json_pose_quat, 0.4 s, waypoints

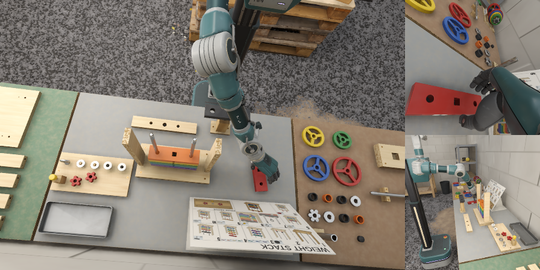R 591 121 54, 20 5 -98, 28 96 10, 58, tips 15 10 125, 21 83 125, 4 83 125, -13 84 122, -28 86 109. Base. Camera 791 -202 933, -35 7 -93, -8 99 10
{"arm": {"position": [0.591, 0.121, 0.054], "rotation": [0.095, 0.145, 0.984, 0.038], "gripper": 0.058, "thumb": [0.015, 0.010, 0.125], "index": [0.021, 0.083, 0.125], "middle": [0.004, 0.083, 0.125], "ring": [-0.013, 0.084, 0.122], "little": [-0.028, 0.086, 0.109]}, "base": [0.000, 0.000, 0.000]}

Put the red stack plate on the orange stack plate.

{"arm": {"position": [0.576, 0.117, 0.042], "rotation": [0.102, -0.074, 0.992, 0.024], "thumb": [0.015, 0.011, 0.124]}}
